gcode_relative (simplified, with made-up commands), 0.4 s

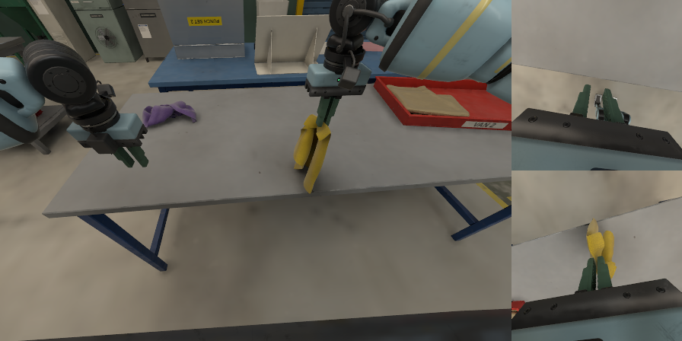R 583 -190 230, 1 -1 -100, -1 100 -1, 5. L 526 266 170, 11 0 -99, -1 -100 0, 24. Base. Head -3 48. Camera 202 -4 483, 67 -3 -74, -5 -100 0

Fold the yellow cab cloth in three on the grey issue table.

T1 G91 G1 X-2.6 Y23.0 Z-35.7 A0.0 B0.0 C0.0 S4.9
